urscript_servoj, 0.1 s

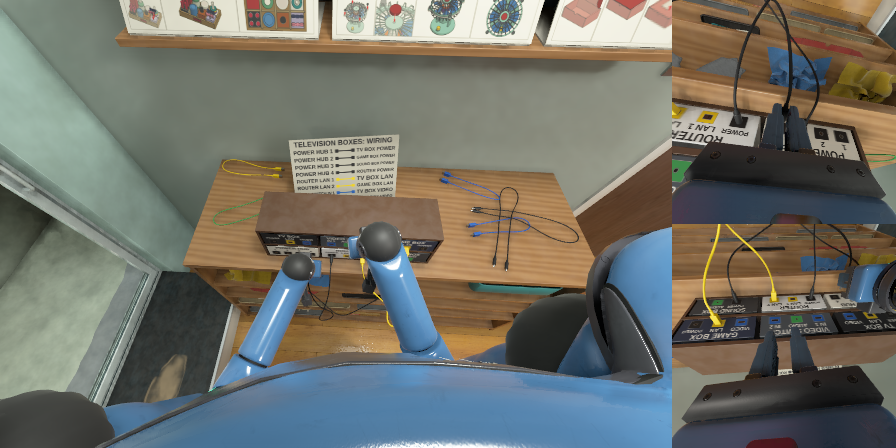R joints -19 -9 137 -9 -107 19, 403 -138 223, 39 -2 -92, 6 100 0, 21. L joints -32 -3 99 -8 -74 20, 448 17 49, 38 -8 -92, 22 97 0, 10. Torso joints 742. Base. Camera 98 -13 873, 52 -9 -85, -17 -99 0
servoj([-0.3403, -0.1611, 2.3992, -0.1584, -1.8645, 0.3254]) # right
rq_move(197) # right
servoj([-0.5624, -0.0565, 1.7233, -0.1344, -1.2947, 0.3478]) # left
rq_move(229) # left
set_torso([0.742])
set_base([0.000, 0.000, 0.0000])

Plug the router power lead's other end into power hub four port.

servoj([-0.3341, -0.1610, 2.4059, -0.1593, -1.8700, 0.3168]) # right
servoj([-0.5465, -0.0005, 1.6364, -0.1269, -1.2586, 0.3353]) # left
rq_move(255) # left
set_base([0.000, 0.000, -0.0001])
